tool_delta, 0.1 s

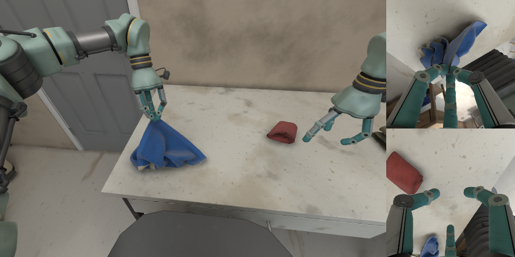R 406 337 347, 0 100 0, -30 0 -95, 81, tips 0 -30 146, 31 18 146, -70 40 147. L -123 329 423, 15 94 -31, 98 -17 -4, 0, tips 0 5 148, 9 -6 148, -5 -3 148. Base. Head 6 42. Camera 1271, 0 67 74, 100 0 0

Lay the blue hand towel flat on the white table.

R500500500500500500501t500500500i500500500m500500500 L500501498500500500546t500470478i463522466m536521465 B500500500
